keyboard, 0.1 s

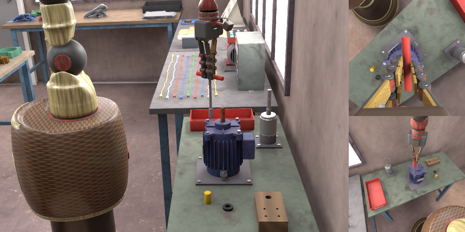R 95 445 1419, 0 100 0, 68 0 73, 13. Base. Camera 796, -2 39 92, 100 5 0

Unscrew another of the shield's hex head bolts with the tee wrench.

> a2 e11 x13
